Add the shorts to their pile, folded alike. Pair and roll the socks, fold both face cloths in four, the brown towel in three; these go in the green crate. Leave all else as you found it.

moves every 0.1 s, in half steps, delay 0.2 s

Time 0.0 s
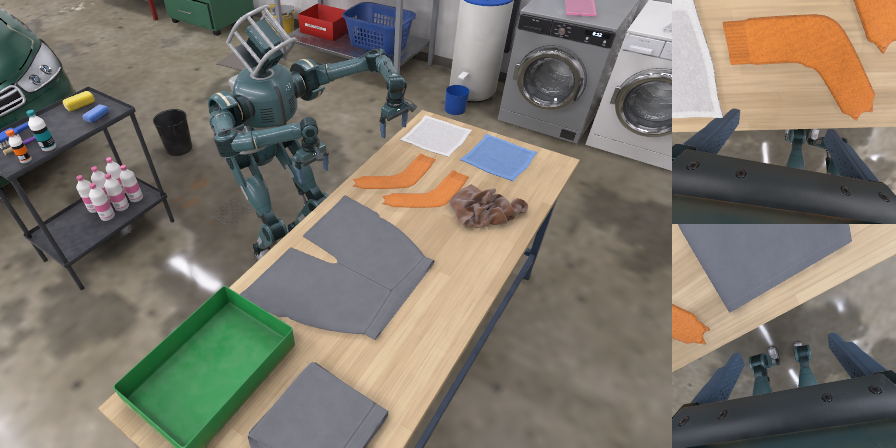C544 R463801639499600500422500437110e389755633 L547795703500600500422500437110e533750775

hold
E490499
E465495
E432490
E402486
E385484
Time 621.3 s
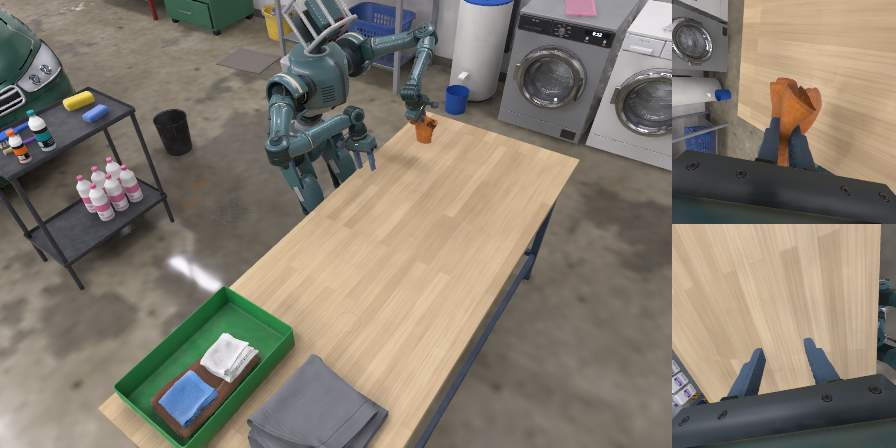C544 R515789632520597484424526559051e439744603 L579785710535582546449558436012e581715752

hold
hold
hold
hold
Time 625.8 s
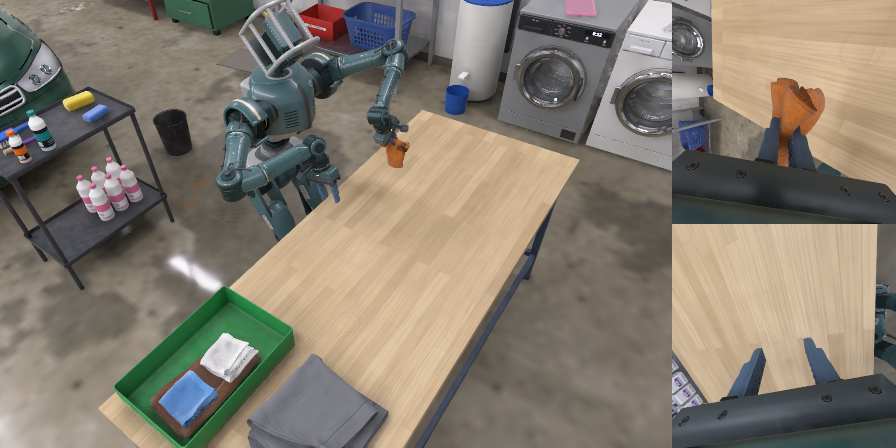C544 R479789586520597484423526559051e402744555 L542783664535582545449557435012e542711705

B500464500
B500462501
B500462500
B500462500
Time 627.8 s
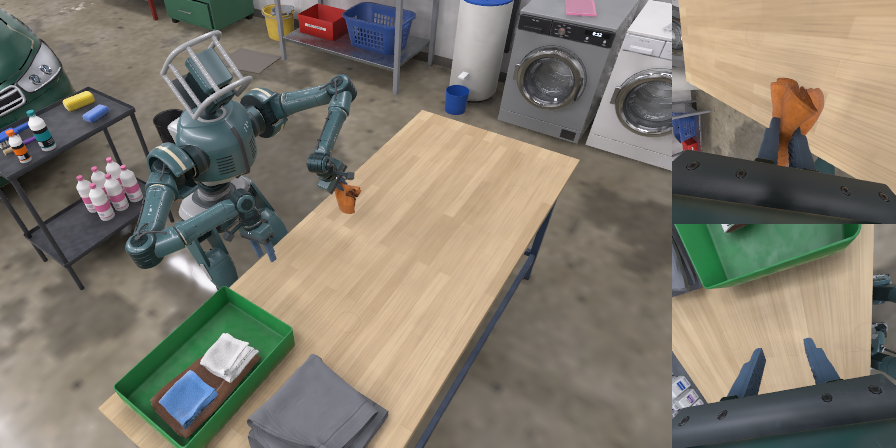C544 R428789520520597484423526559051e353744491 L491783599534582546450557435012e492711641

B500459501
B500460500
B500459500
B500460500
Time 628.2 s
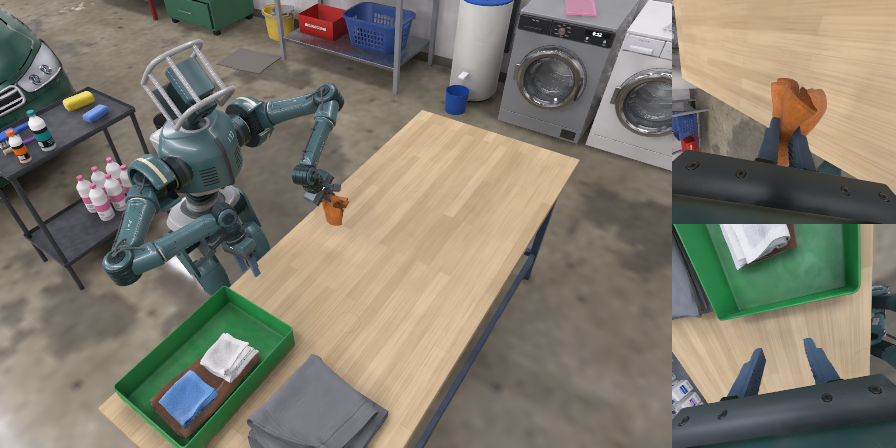C544 R416789504520597484423526558051e339744473 L479783583534582546450557435012e479711623

B500460501
B500461501
B500461500
B500461500
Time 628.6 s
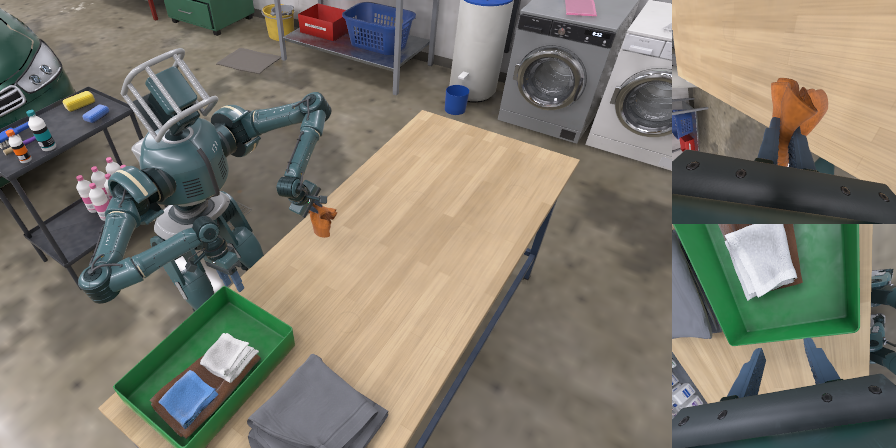C544 R406789490520597484423526558051e329744459 L468783569534582546450557435012e468711610

B500461500
B500463501
B500464501
B500464500
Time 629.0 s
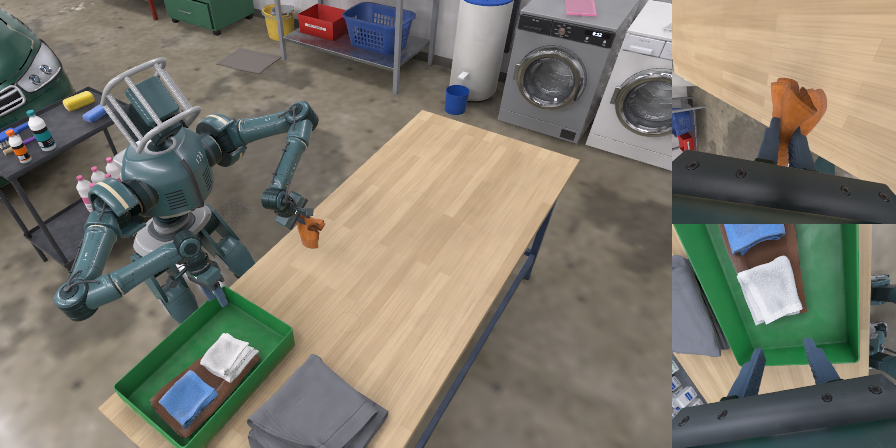C544 R397789478520597484423526558051e321744449 L459783558534582546450557435012e460711600

B500464500
B500464500
B500466500
B500467500
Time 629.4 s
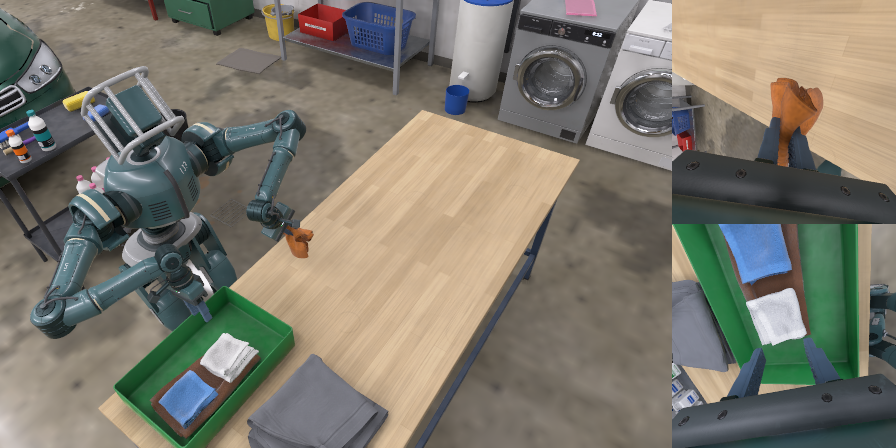C544 R387789466520597484423526558051e312744436 L450783545534582546450557435012e451711587

B500468501
B500468501
B500469500
B500471500
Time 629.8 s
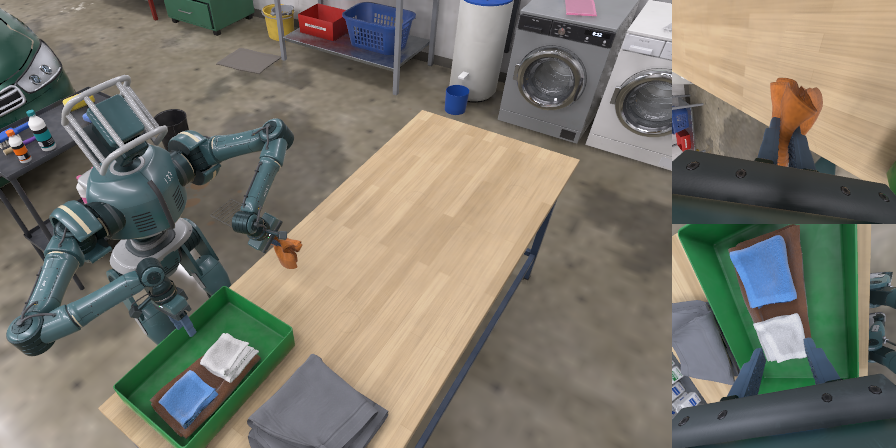C544 R379789454520597484423526558051e303744425 L441783534534582546450557435012e442711576

B500472500
B500473500
B500473500
B500474501
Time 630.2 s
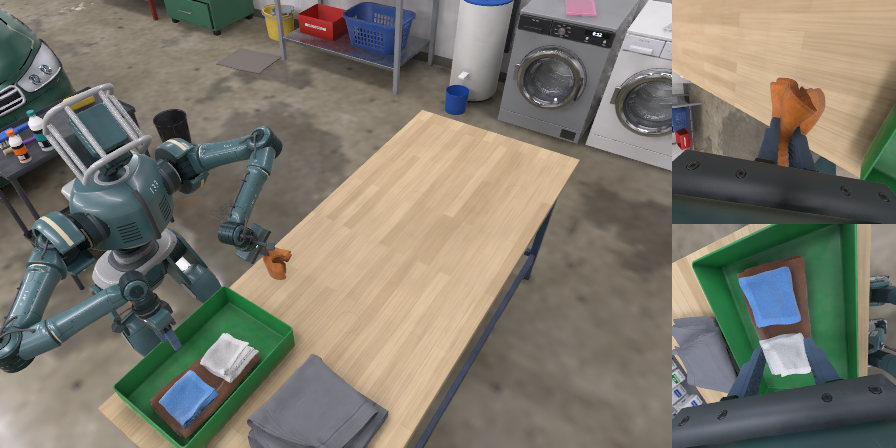C544 R371789444520597484423526558051e295744414 L433783524534582546450557435012e434711566

B500475501
B500477500
B500479500
B500479500
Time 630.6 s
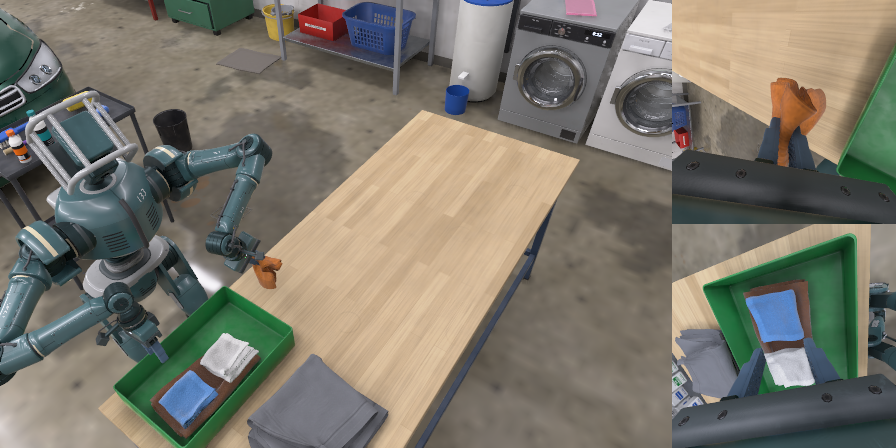C544 R364789435520597484423526558051e289744405 L426783515534582546450557435012e427711557

B500480500
B500482500
B500483500
B500484500
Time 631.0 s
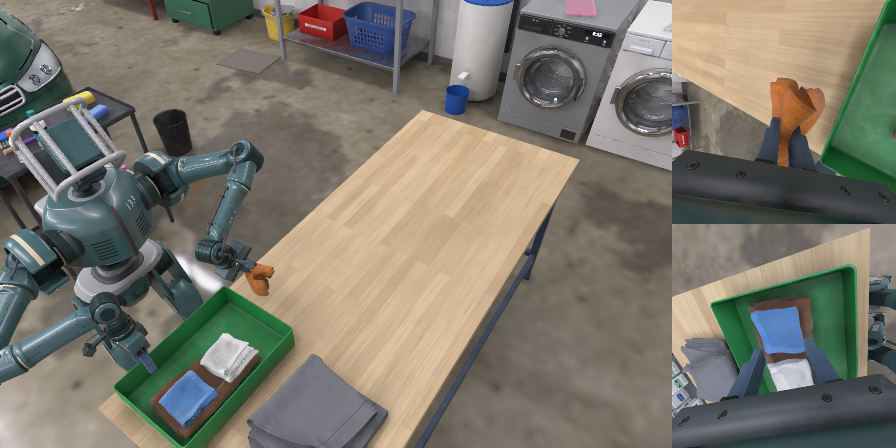C544 R358789428520597484423526558051e283744398 L421783507534582546450557435012e422711550

B500485500
B500487501
B500488501
B500489500
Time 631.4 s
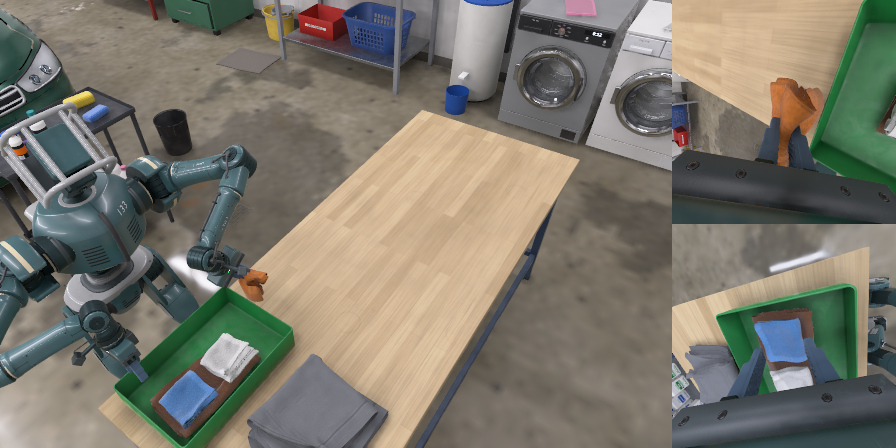C544 R354789422520597484423526558051e279744392 L417783502534582546450557435012e417711544

B500491500
B501492500
B501493500
B500495500
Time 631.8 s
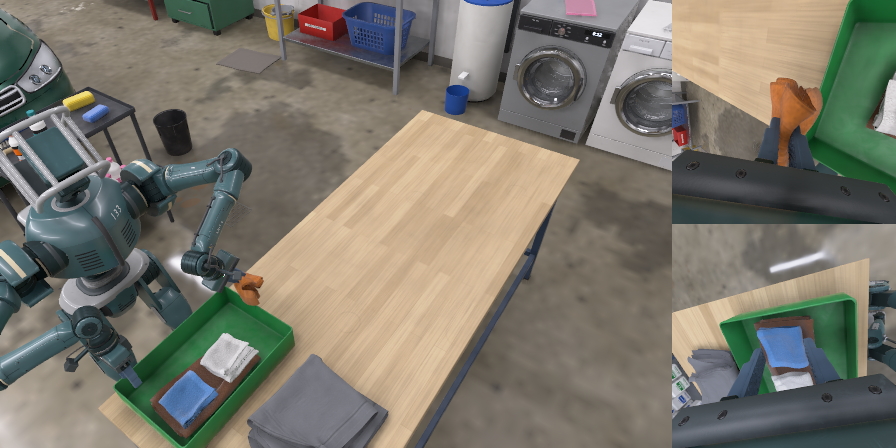C544 R352789419520597484423526558051e276744389 L414783498534582546450557435012e414711540

B499497500
B500498500
hold
hold
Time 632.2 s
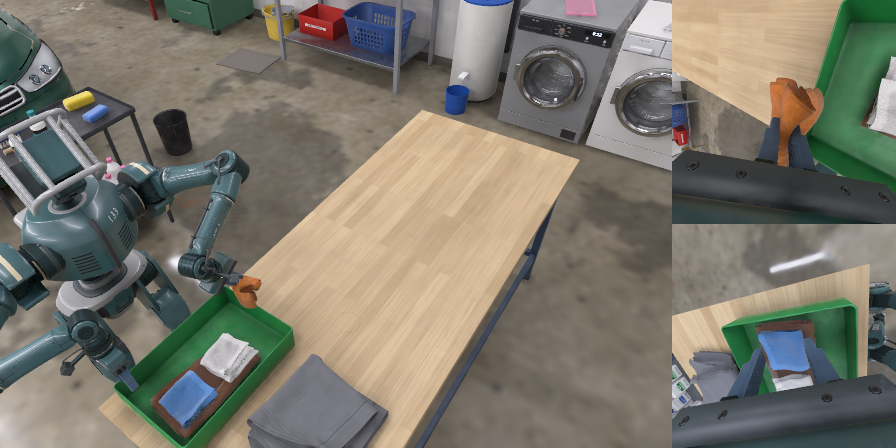C544 R350789417520597484423526558051e275744387 L412783496534582546450557435012e413711539

hold
hold
hold
hold
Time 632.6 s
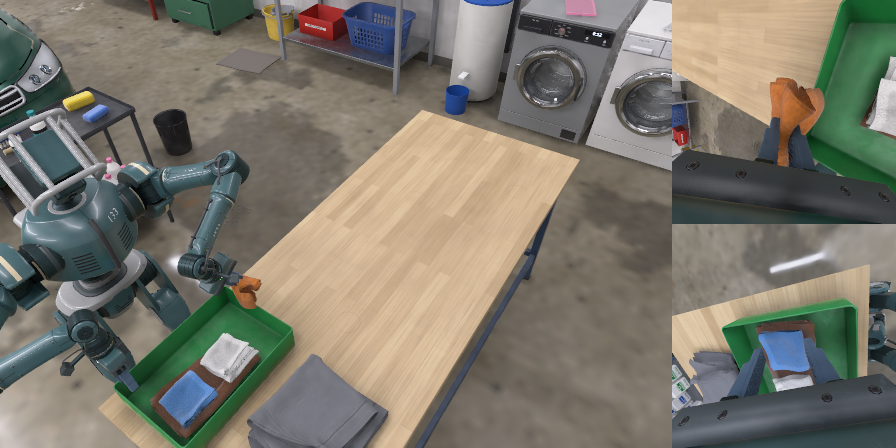C544 R350789417520597484423526558051e275744387 L412783496534582546450557435012e413711538

hold
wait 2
L502500509
L507500518
L508500522502498499500
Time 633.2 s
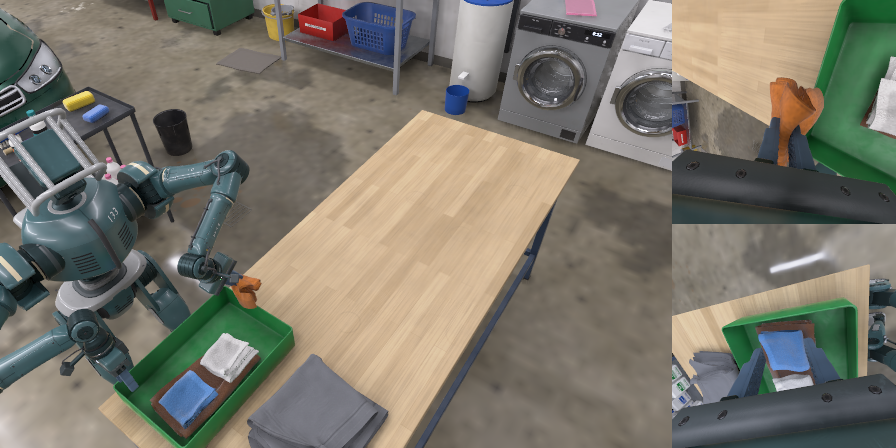C544 R350789417520597484423526558051e275744387 L412783496534582546450557435012e413711538

L508502522
L507502520
L507502520
L504502520502498499500
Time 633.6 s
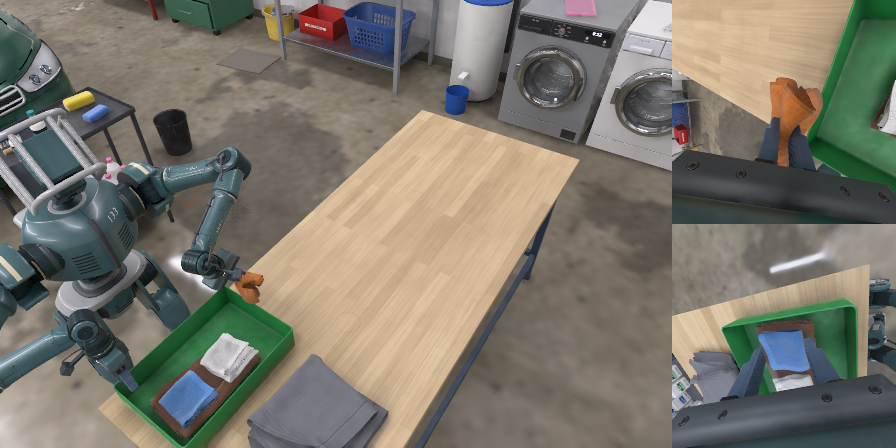C544 R350789417520597484423526558051e275744387 L414784501534582547451558435012e414712543

L503502519
L500504513
L499506511
L496508508502498499500
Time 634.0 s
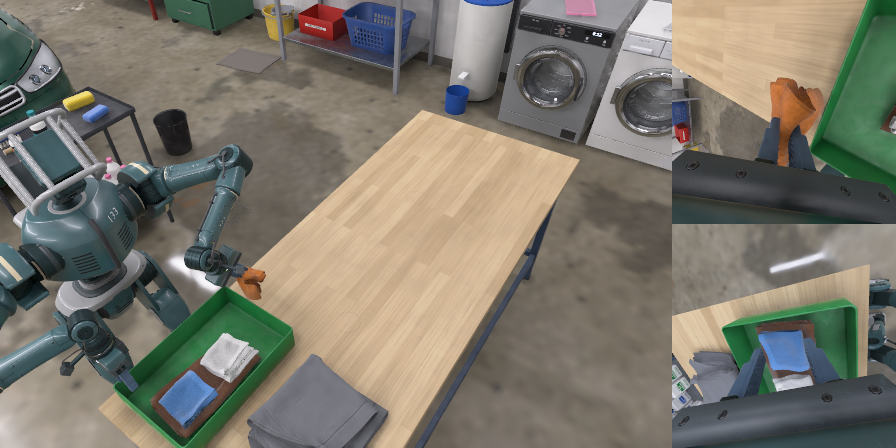C544 R350789417520597484423526558051e275744387 L415784505534581547452558434012e415712546

L494512505
L491520505502500499500
L491528505
L491530502
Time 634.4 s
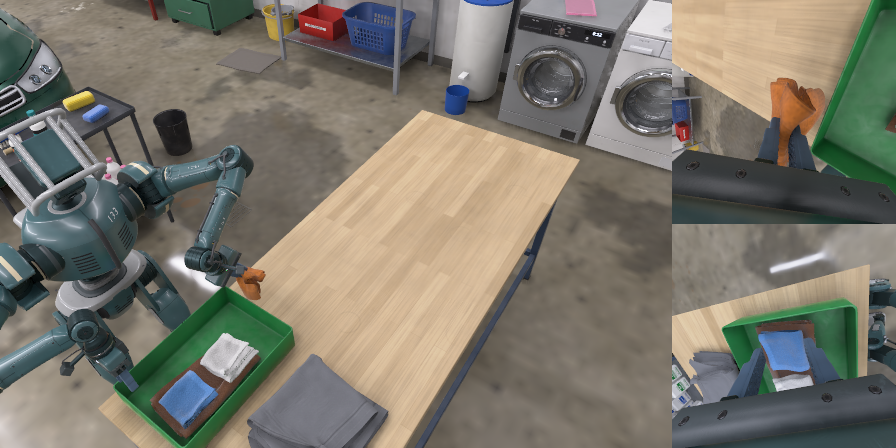C544 R350789417520597484423526558051e275744387 L414786507534581548453559434012e415713546

L492532499
L492530496502500499500
L491528492
L488528486e498510473
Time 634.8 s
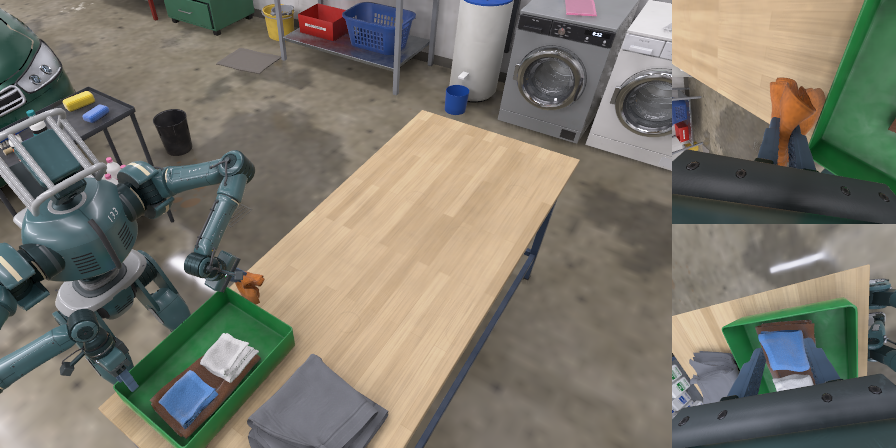C544 R350789417520597484423526558051e275744387 L412793507535580549453560435012e416716544

L486528483
L483526480
L482528479
L482528479
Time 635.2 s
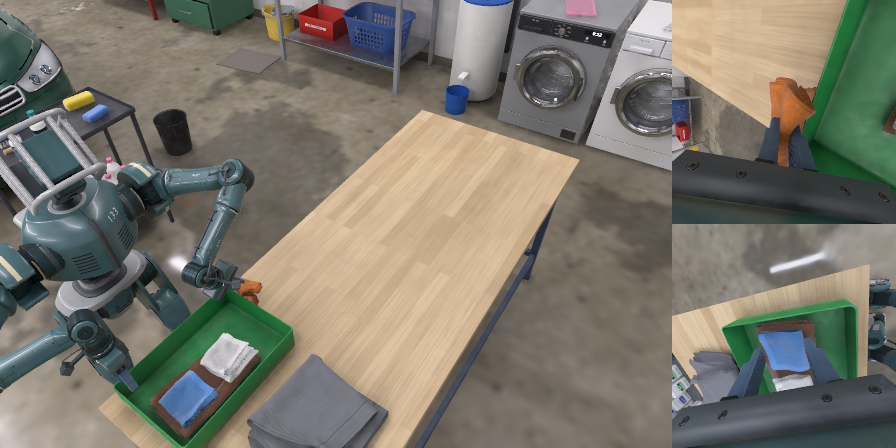C544 R350789417520597484423526558051e275744387 L409800503535580549454560435012e415720537

L485526479498500501500
L486526480
L486526483498500501500
L487526482497500503500
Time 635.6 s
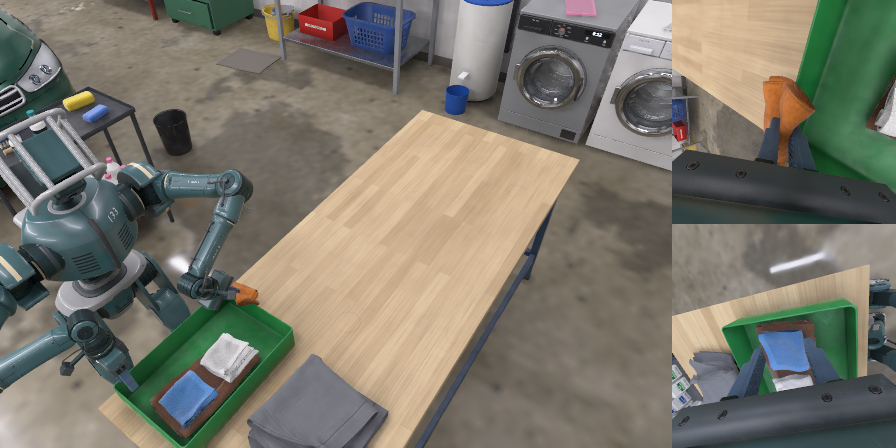C544 R350789417520597484423526558051e275744387 L406805499535580549453560435012e415723532

L486526480
L487526482
L488524486498500501500
L490522488497500503500
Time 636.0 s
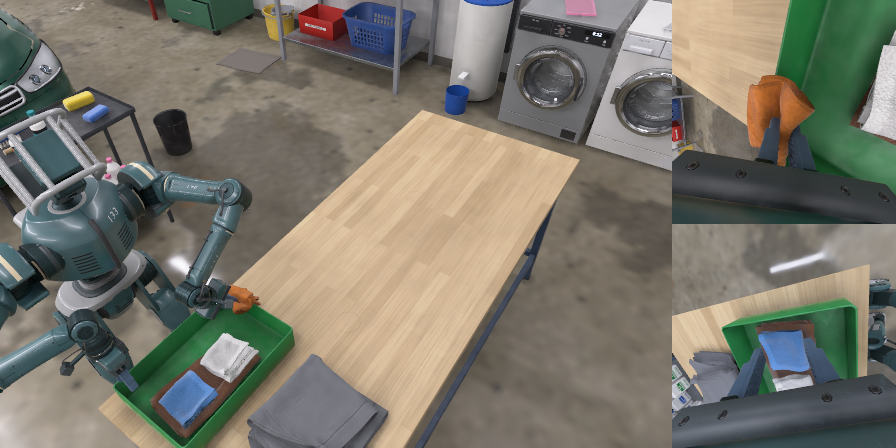C544 R350789417520597484423526558051e275744387 L403812495534581548453558434012e414729526

L491520486
L491518486
L490518488497500500500
L491516489496500501500
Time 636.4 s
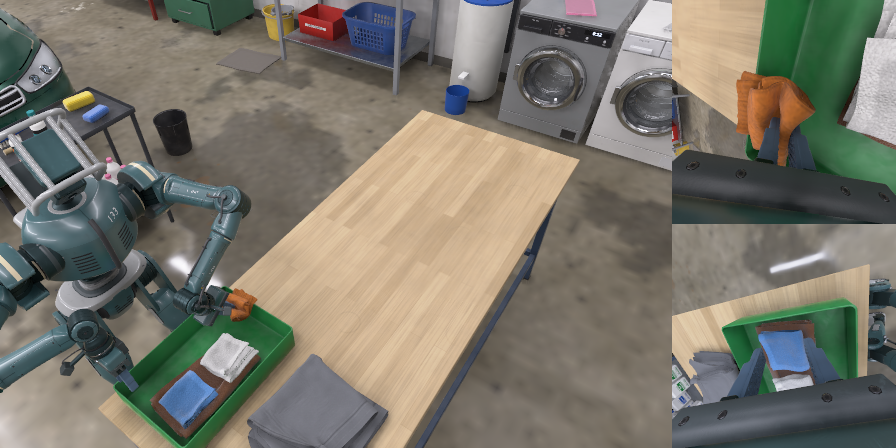C544 R350789417520597484423526558051e275744387 L401816492533582547452557433012e413731524

L494514490497500503500e496502493
L494514490
L494514492498500501500
L494512492497500503500
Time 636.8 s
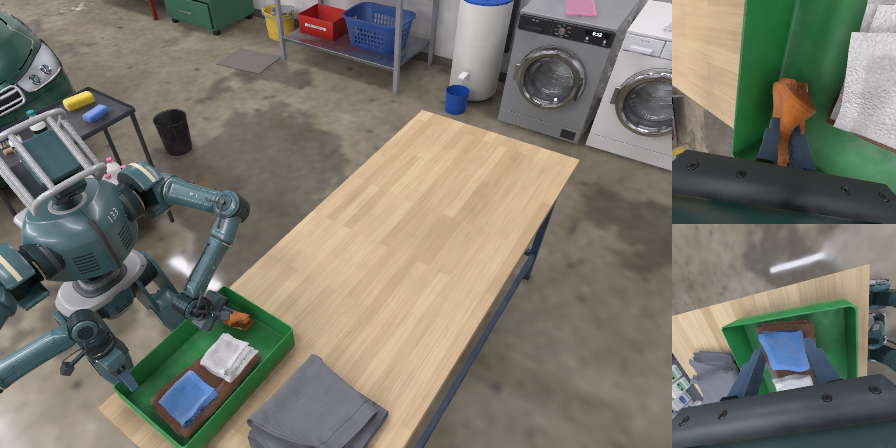C544 R350789417520597484423526558051e275744387 L399819490532583545452555432012e412733521

L495512494
L495512494498500501500
L495510494498500501500
hold
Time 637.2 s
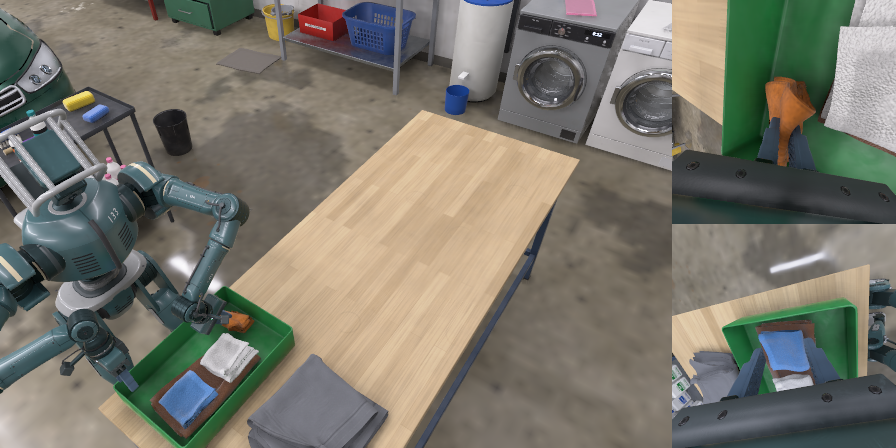C544 R350789417520597484423526558051e275744386 L398822488531584544451554431012e411735520

hold
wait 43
L501504502498500501500
L503508503497500503500
L504512505494500502500
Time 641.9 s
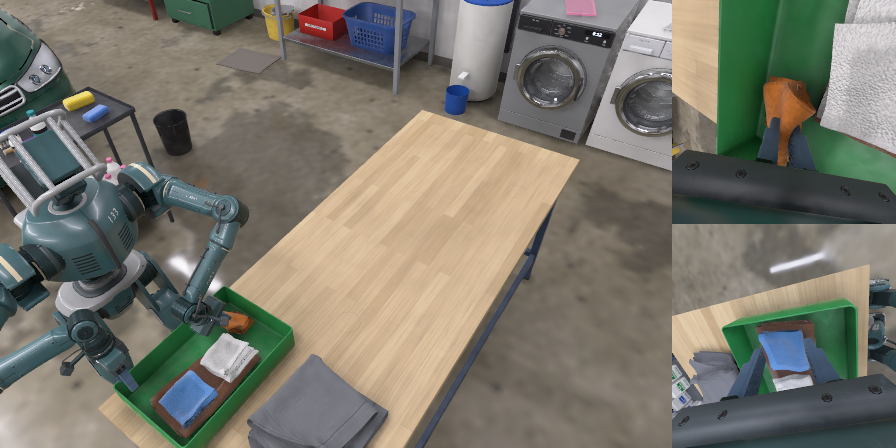C544 R350789417520597484423526558051e275744386 L398823488531585543451553431012e411736520

L504514505493500504500
L504514505494500505500
L504512505495502504500
L505512503495502504500
